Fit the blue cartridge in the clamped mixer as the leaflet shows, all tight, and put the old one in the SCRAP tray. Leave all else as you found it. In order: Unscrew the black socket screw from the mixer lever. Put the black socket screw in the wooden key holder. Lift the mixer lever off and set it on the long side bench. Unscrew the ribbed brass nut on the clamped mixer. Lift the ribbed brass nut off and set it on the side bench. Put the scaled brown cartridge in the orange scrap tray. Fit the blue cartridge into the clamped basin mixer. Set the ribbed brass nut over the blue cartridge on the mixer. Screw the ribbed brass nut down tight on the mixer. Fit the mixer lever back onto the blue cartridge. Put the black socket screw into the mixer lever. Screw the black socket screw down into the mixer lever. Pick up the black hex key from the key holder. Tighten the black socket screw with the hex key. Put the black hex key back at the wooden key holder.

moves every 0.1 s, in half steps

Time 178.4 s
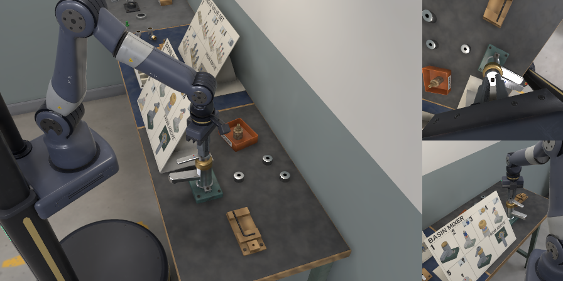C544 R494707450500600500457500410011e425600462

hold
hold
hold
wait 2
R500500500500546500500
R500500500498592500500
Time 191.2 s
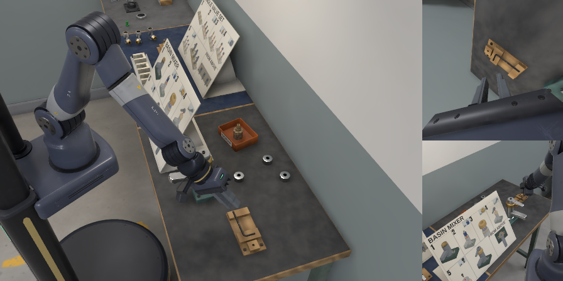C544 R516721412563576482434564539022e434608445

R506536490490446512500
R502536498490448512500
R500538504490448512500
R498538506490448514500
R496536506492452514500
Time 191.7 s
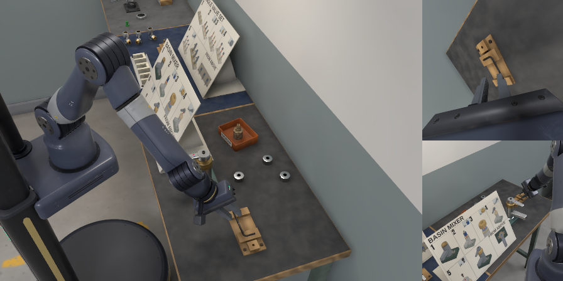C544 R516732412554584508417555491022e440616436

R496530504494460512500
R496522504494470508500
R496510502496484504500
hold
R498498502500500500500
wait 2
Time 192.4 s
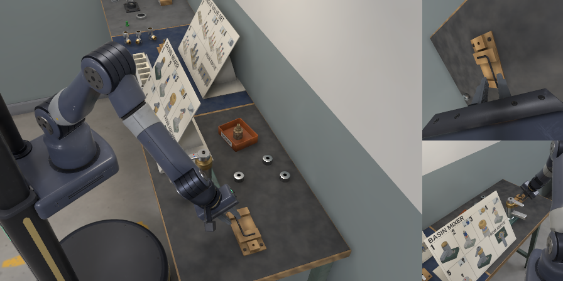C544 R516736412548587515417550474022e443620433

hold
hold
R500498502
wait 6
R504514508500498500494
R510530514
R510532514
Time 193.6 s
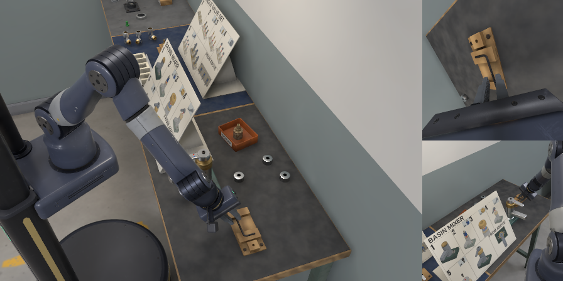C544 R517741414547587515417550474016e445622432

R510522508
R508518506
R508516504500500500484
hold
R502502502
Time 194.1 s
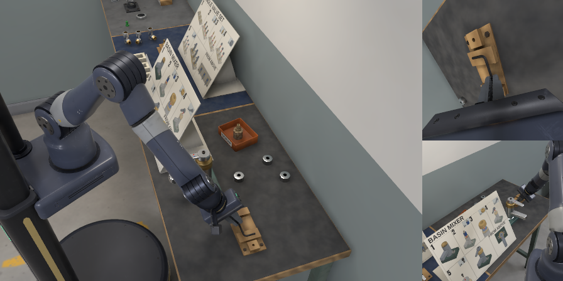C544 R519744415548587515418550474005e448625432

hold
hold
hold
R498480502
R498460504502502502500
R496452510506508510500
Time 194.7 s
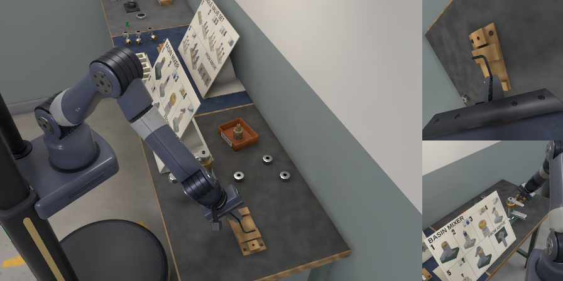C544 R519739415547587516416549475004e446623433

R492454518512516518500
R489456526519524526500
R487460530521528531500
R487462532521532533500
R487462534523532535500
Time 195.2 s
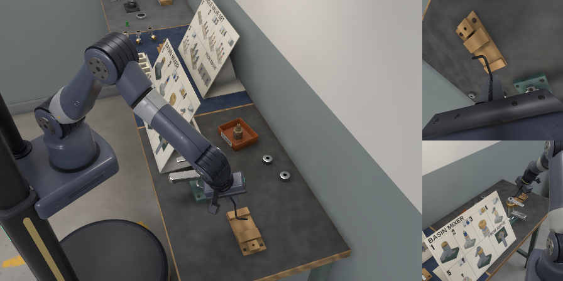C544 R516729422529594521404529501004e444618439

R487462534525532535500
R487460534525532535500
R487460536523532533500
R487458538523532535500
R487458536525532535500
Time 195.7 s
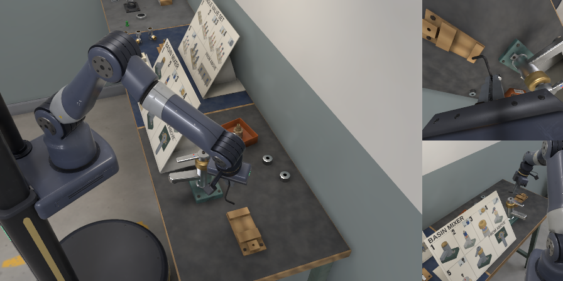C544 R513717432503593537407489535004e445618441

R487460534525532533500
R487460536525532533500
R489458536525532535500
R489456536525532535500
R489456536523530533500
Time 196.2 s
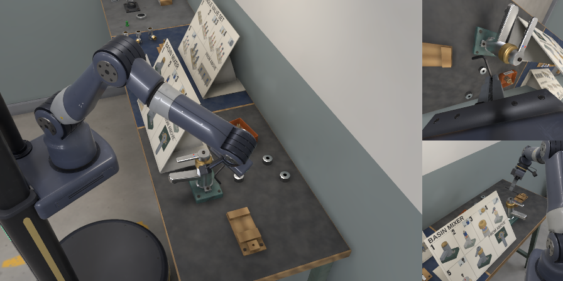C544 R510707440490583555428456553004e447620440

R489456536523532533500
R491458536525532535500
R491460536525532535500
R493462534525532535500
R493466530525532533500
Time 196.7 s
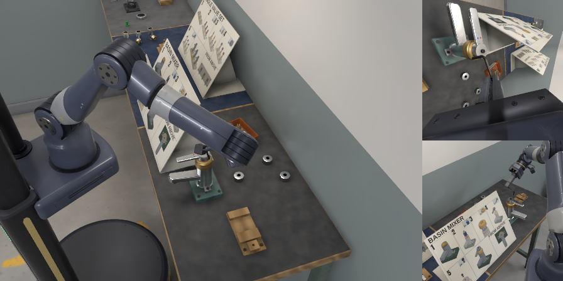C544 R508695450485563577469424557004e448621439

R495476526523530533500
R496494518519526528500
R498510510513518520500
R498510502508510510500
hold
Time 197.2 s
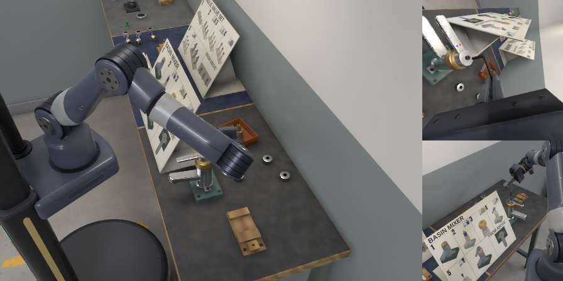C544 R507695453489550586494413549004e449623437

hold
hold
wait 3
R496508500
R492514498498500502500
R494514500
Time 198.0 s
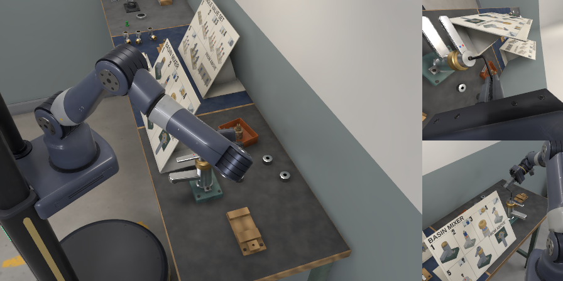C544 R507696453489550586494413550004e449624436

R496508504
R498506506
R498504506
R498504506
R498504506
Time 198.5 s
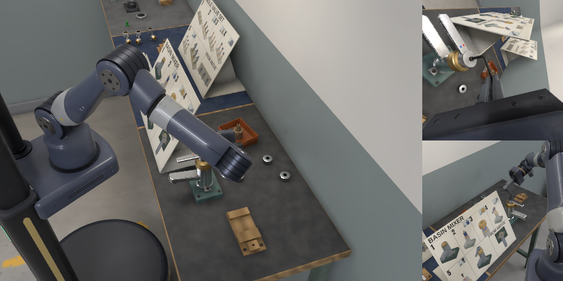C544 R507698454488550586494414550004e449624437

R500508504
R498512502
hold
hold
R498504500500498498500
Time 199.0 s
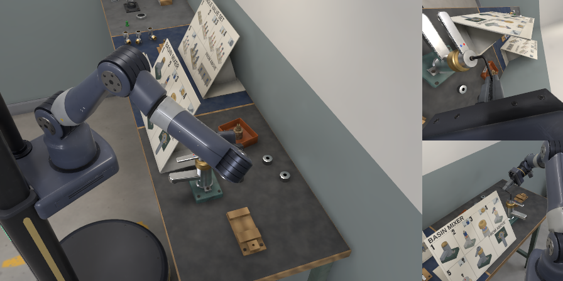C544 R507700454488550586495413550004e450625436

hold
hold
R500504494498516498500
R500504486498532498500
R499502480498538498500
